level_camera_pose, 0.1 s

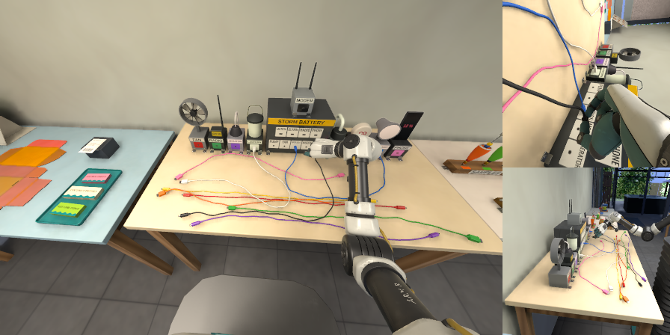R 268 502 545, 6 68 73, -100 0 8, 2, tips 18 34 107, 18 57 109, 7 45 62, -11 43 55, -22 42 50. Base. Camera 583, -1 74 68, 100 1 0
R567625386506568573400500508002t500500500i500500500m500500500r500500500l500500500 B500500500

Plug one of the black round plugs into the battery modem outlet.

R566626387505568573400500507000t501511494i502489494l501499501 B500499500
